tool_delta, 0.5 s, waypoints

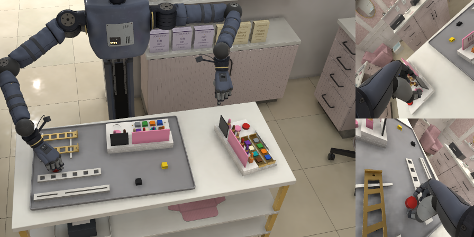R -459 1441 1118, 0 100 0, 86 0 -50, 26, tips 15 18 124, 15 75 125, 6 44 74, -10 41 66, -22 39 59. L 243 1270 1392, 0 100 -1, -12 1 99, 21, tips 15 -22 124, 15 -72 125, 6 -44 74, -10 -40 66, -21 -39 60. Base. Camera 1468, 3 71 70, 100 -5 0

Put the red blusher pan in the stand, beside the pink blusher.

R500500500500500500492t500504500i500493500m500500500r500500500l500500500 L500500500500500500501t500500500i500501500m500500500r500500499l500500500 B500500500
